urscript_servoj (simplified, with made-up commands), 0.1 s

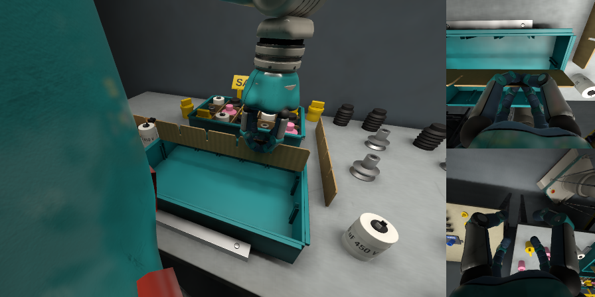R joints 58 83 -53 119 94 -89 -41, 383 -363 200, 0 0 -100, 0 100 0, 56, tips 0 -35 123, 35 0 123, 0 34 123, -34 0 123. L joints 65 67 -76 134 -102 81 72, 311 241 107, -3 1 -100, 99 -16 -3, 1, tips 0 8 122, 8 0 122, 0 -7 122, -7 0 122. Torso joints 521. Base. Head 57 37. Camera 123 73 280, 43 67 -60, 84 -54 0
right: servoj([1.0100, 1.4561, -0.9258, 2.0812, 1.6329, -1.5508, -0.7110])
right: rq_move(142)
right: set_thumb([0.000, -0.035, 0.123])
right: set_index([0.035, 0.000, 0.123])
right: set_middle([0.000, 0.034, 0.123])
right: set_ring([-0.034, 0.000, 0.123])
left: servoj([1.1340, 1.1611, -1.3300, 2.3359, -1.7796, 1.4089, 1.2608])
left: rq_move(253)
left: set_thumb([0.000, 0.008, 0.122])
left: set_index([0.008, 0.000, 0.122])
left: set_middle([0.000, -0.007, 0.122])
left: set_ring([-0.007, 0.000, 0.122])
set_torso([0.521])
set_base([0.000, 0.000, 0.0000])
set_head([1.0004, 0.6410])

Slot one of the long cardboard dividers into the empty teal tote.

right: set_middle([0.000, 0.035, 0.123])
right: set_ring([-0.035, 0.000, 0.123])
left: servoj([1.1323, 1.1579, -1.3326, 2.3311, -1.7796, 1.4102, 1.2586])
left: rq_move(255)
left: set_thumb([0.001, -0.009, 0.110])
left: set_index([-0.021, 0.000, 0.099])
left: set_middle([0.002, 0.022, 0.098])
left: set_ring([0.020, 0.000, 0.101])
set_base([0.000, 0.000, 0.0004])
set_head([0.9981, 0.6410])
